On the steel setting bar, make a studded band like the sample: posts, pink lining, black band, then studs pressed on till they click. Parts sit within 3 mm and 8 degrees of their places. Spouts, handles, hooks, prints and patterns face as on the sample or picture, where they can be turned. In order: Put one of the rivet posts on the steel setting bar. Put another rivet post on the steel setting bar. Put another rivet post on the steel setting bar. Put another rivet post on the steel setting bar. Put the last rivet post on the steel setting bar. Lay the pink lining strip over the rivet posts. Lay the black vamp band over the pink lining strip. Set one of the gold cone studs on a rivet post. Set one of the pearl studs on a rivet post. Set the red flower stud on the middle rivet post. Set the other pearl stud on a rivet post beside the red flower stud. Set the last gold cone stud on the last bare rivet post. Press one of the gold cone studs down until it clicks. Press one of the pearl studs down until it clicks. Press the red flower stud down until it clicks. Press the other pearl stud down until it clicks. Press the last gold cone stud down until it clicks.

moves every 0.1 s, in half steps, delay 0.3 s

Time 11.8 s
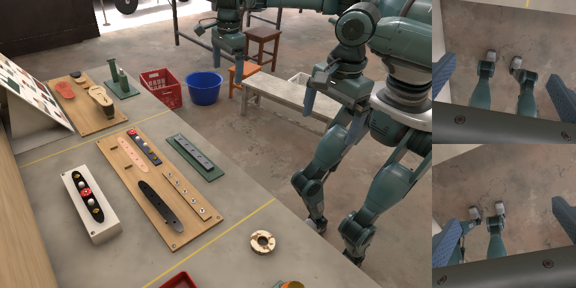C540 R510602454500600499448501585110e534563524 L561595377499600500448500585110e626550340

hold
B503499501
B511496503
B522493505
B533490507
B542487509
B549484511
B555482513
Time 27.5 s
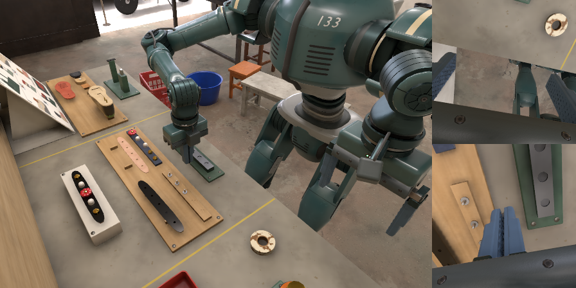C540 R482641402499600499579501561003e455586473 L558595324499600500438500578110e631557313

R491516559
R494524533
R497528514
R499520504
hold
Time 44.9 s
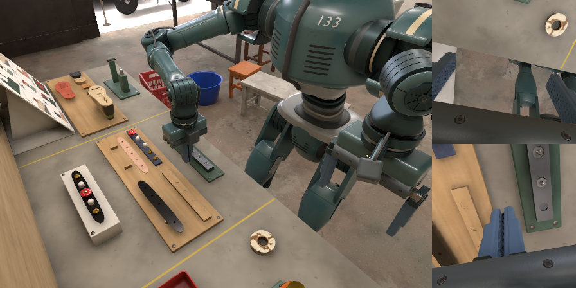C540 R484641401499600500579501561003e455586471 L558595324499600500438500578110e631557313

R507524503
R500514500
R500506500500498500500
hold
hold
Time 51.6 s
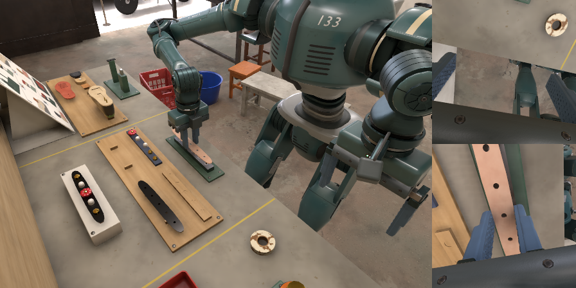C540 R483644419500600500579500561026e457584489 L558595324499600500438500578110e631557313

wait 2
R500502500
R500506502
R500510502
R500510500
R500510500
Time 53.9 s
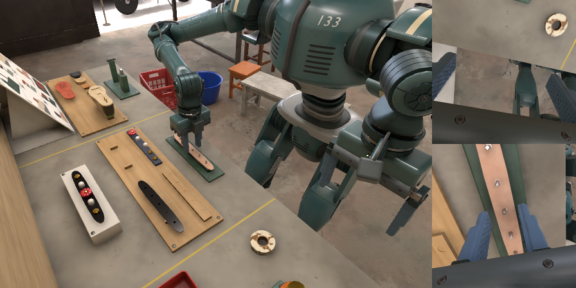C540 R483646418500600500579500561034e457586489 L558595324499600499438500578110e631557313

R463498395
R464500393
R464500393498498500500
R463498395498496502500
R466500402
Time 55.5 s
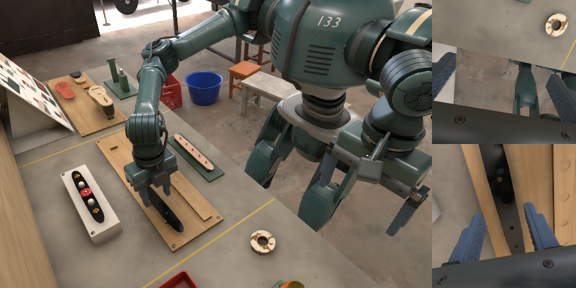C540 R466644366500600500577500564048e462584441 L558595324499600500438500578110e631557313

R502520500
R500514500
R500508500
hold
hold
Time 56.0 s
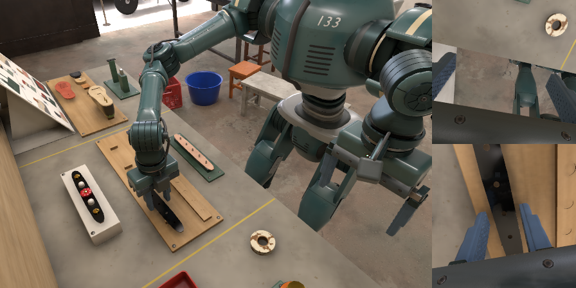C540 R467649366500600500576500564038e463586441 L558595324499600500438500578110e631557313

R500498500500500500486
hold
hold
R500500500
R500498500
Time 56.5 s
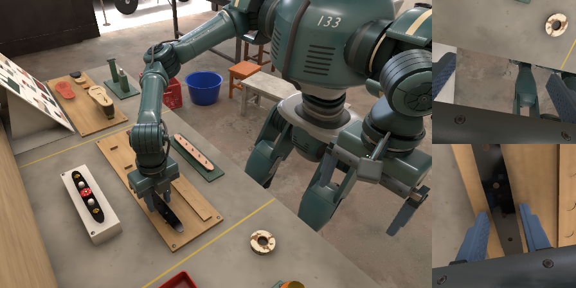C540 R467650366500600500576500564032e463587441 L558595324499600500438500578110e631557313

R500488500
R502476502
R505462515
R512456535
R520470563500502500500
R530490587
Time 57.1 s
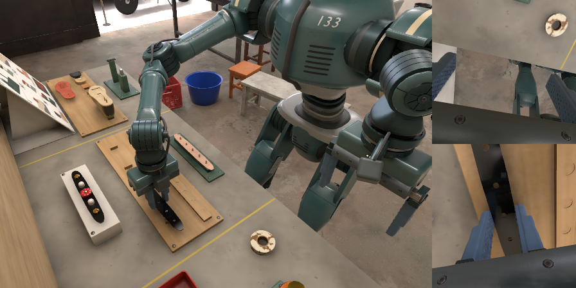C540 R467647366500600500577500564028e462585442 L558595324499600500438500578110e631557313

R534502596502502498500
R534504598502502498500
R532502600502502498500
R532502600502502498500
R532502598502502498500
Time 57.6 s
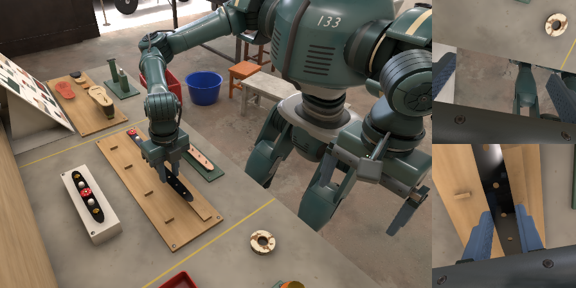C540 R472641385499600499577501563028e456584459 L558595324499600500438500578110e631557313

R531504592500502498500
R526508576500502498500
R520514557
R512522531
R506524513
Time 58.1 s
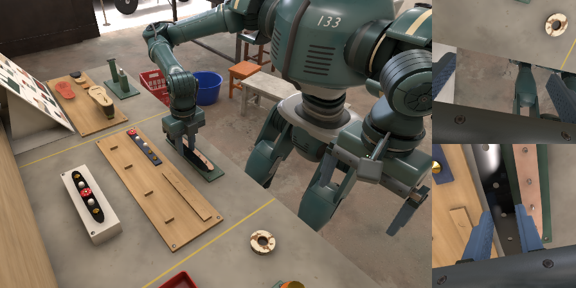C540 R481641411499600499578501562028e455584482 L558595324499600500438500578110e631557313

R501516504
R498506500
hold
hold
hold
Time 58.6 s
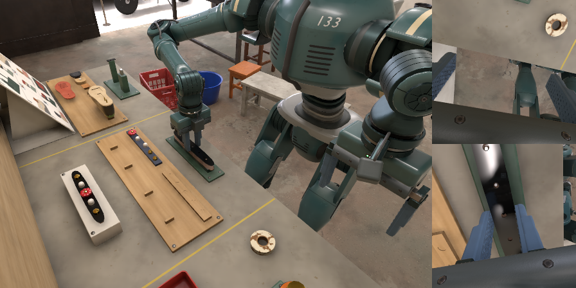C540 R483646419500600500579500562028e457585490 L558595324499600500438500578110e631557313

R502504498
R502508498
R500510500
R500510500
R500510500
R500508500
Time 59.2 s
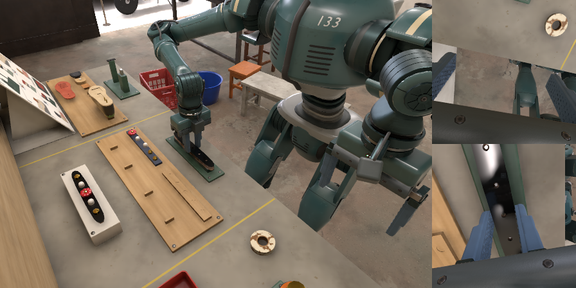C540 R484647419500600500579500562028e457585489 L558595324499600500438500578110e631557313

hold
R500502500
hold
hold
hold
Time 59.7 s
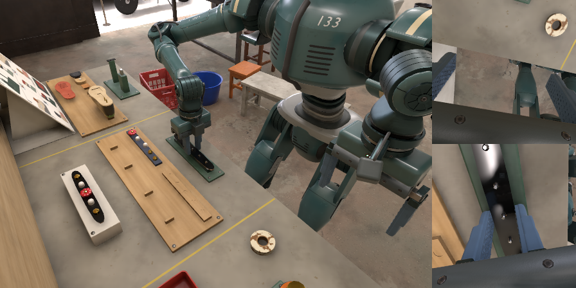C540 R484649419500600500579500562028e457586489 L558595324499600500438500578110e631557313

R500500500500500500510
R500500500500500500508
hold
hold
R500498500
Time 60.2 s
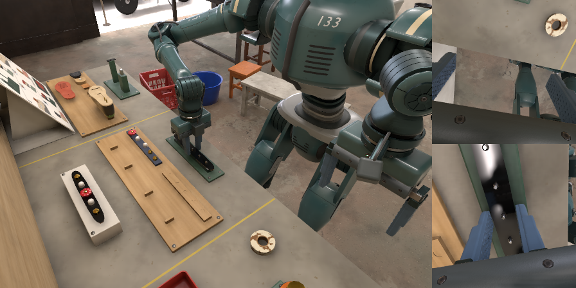C540 R484649419500600500579500562034e457586489 L558595324499600500438500578110e631557313

R500488500
R496478499
R484466499
R466460497500500500493
R440474496
R415492496
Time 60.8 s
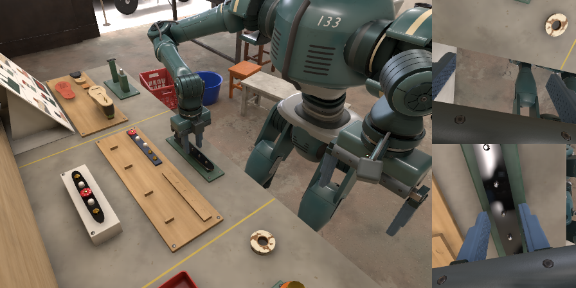C540 R483647419500600500579500562036e457585489 L558595324499600500438500578110e631557313

R405500496
R407500494
R417504496500502500500
R433508497
R460514498
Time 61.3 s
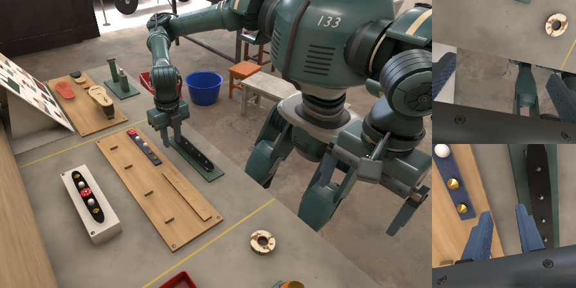C540 R466641418500600500579500562029e456580493 L558595324499600500438500578110e631557313

R484520499
hold
hold
hold
R500502500
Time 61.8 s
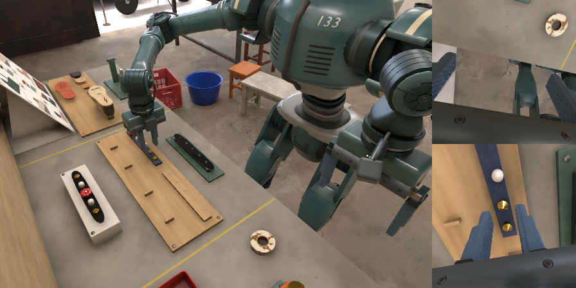C540 R451644417500600500579500561029e456580492 L558595324499600500438500578110e631557313

R500504500500500500493
R500512502
R497522504
R498524502
R498520500
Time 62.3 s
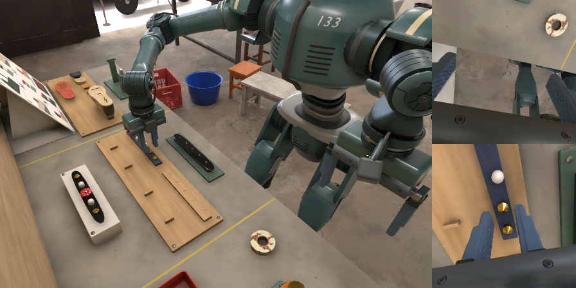C540 R451645417500600500579500561023e456580492 L558595324499600500438500578110e631557313

hold
R500504500
R500500500500500502478
hold
R500500502
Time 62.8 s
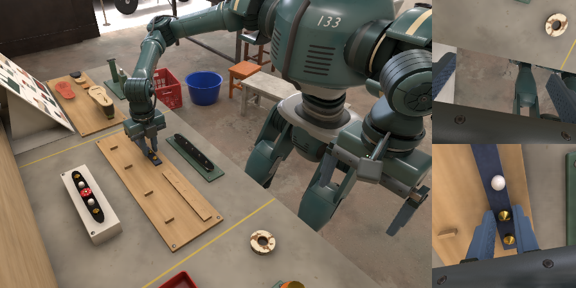C540 R450650417500600500579500561022e456582491 L558595324499600500438500578110e631557313

hold
R500498500
R500486500
R504472501
R520460512
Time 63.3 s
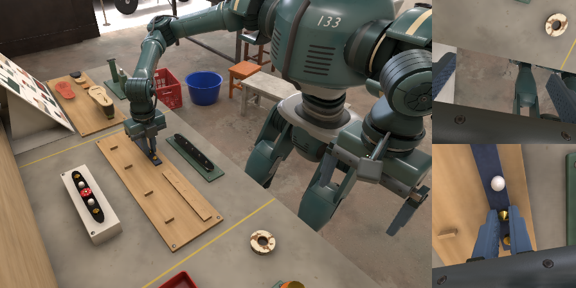C540 R450650417499600500579501561013e456582492 L558595324499600500438500578110e631557313

R539458528500500498500
R563472545
R579492556
R577504554
R561510542
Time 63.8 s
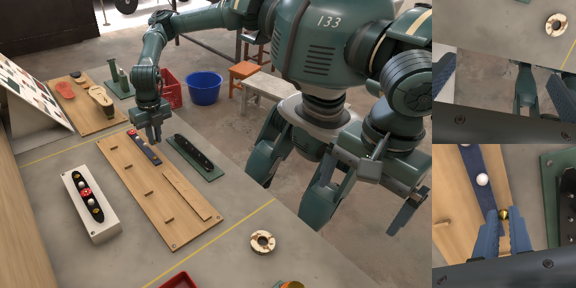C540 R456642422499600500579501561013e457579496 L558595323499600500438500578110e631557313

R535520527
R516526513
R506518503e498498498
hold
hold
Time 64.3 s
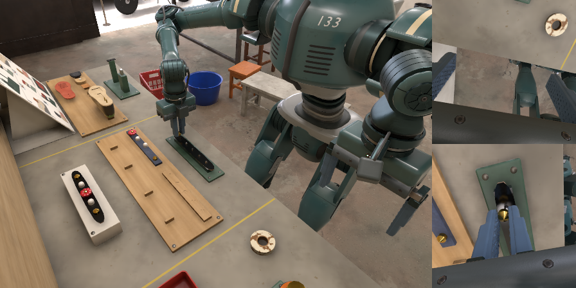C540 R472644433500600500579500561013e461578507 L558595324499600500438500578110e631557313

hold
R500504500
R500510500
R500512500
R500510500
R500506500
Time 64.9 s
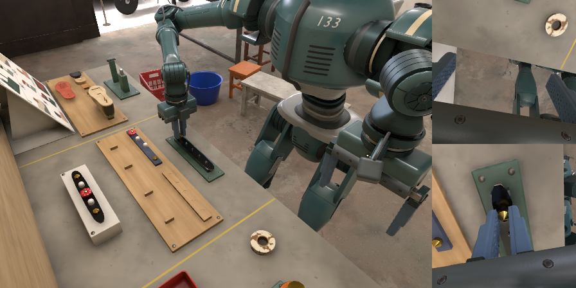C540 R472646433500600500579500561013e460578507 L558595324499600500438500578110e631557313

hold
hold
R500500500
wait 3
R500500500500500500510
R500500500500500500508
hold
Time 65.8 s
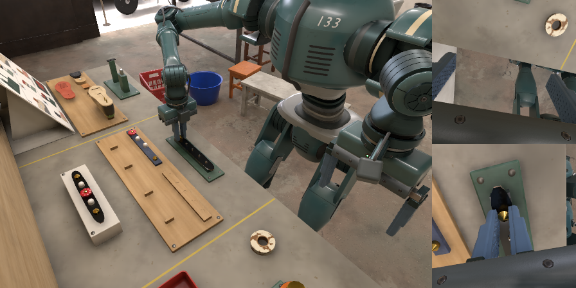C540 R472648433500600500579500561013e461578506 L558595324499600500438500578110e631557313

hold
R500496500
R500486500
R491474496500500500508
R465470489
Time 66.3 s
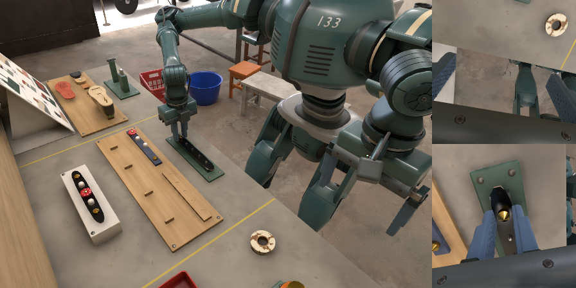C540 R472648433500600500579500561021e461578506 L558595324499600500438500578110e631557313

R438474484
R415486477
R405496473
R411502477
R432510483
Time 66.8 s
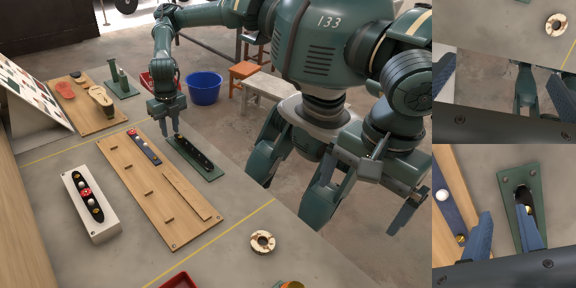C540 R463641431500600500579500561029e460576506 L558595324499600500438500578110e631557313

R461518490
R485520495
R496512499
R500504500
hold
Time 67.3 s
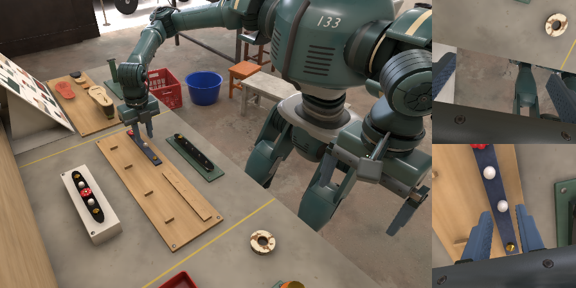C540 R445644426500600500579500561029e457577499 L558595324499600500438500578110e631557313

hold
R500512500500500500493
R500524498
R502526498
R502520500
R500510500
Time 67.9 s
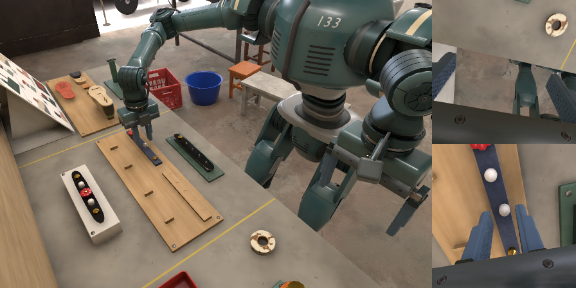C540 R445647425500600500579500561024e457578499 L558595324499600500438500578110e631557313

hold
hold
R500500500500500500478
hold
hold
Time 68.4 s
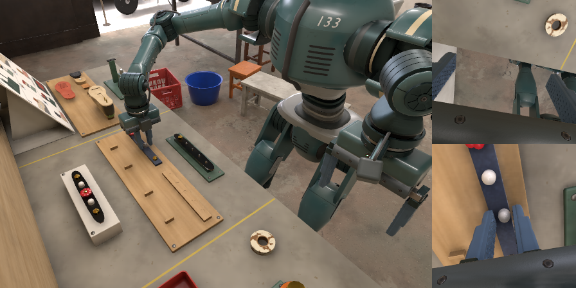C540 R445650425500600500579500561022e457580498 L558595324499600500438500578110e631557313

hold
R500498500
R500488500
R502476500
R516462501
R535454501
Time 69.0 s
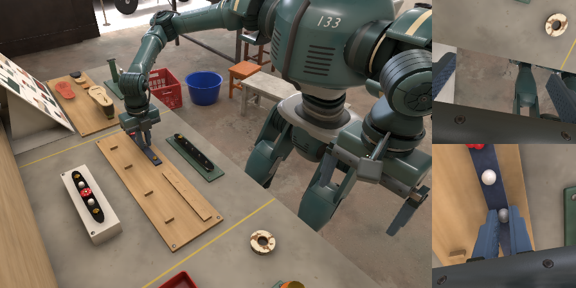C540 R445650425500600500579500561013e457580498 L558595324499600500438500578110e631557313

R563468500
R589490501
R600502501e500502500
R598504501
R581506501
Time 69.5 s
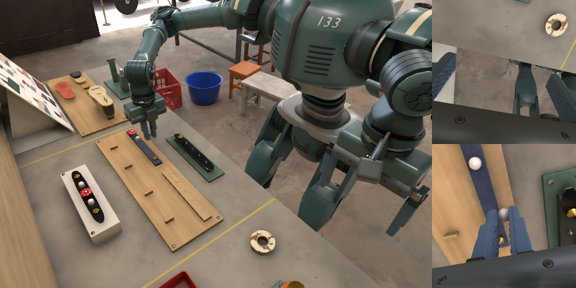C540 R453641425500600500579500561013e458577500 L558595324499600500438500578110e631557313

R563512502
R536518501
R514522501
R504516501
hold
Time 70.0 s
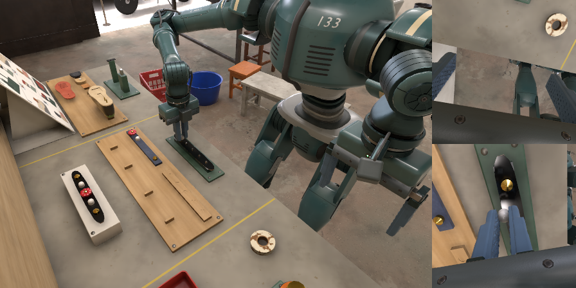C540 R476643426500600500579500561013e458580499 L558595324499600500438500578110e631557313

hold
hold
R498504500
R500510500
R500512500
R500510500
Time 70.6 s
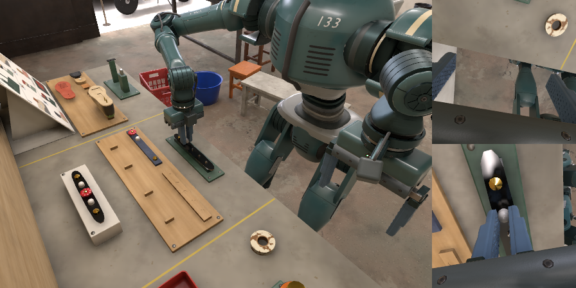C540 R478646426500600500579500561013e458581498 L558595324499600500438500578110e631557313

hold
R500502500
hold
hold
R500502500500500500510
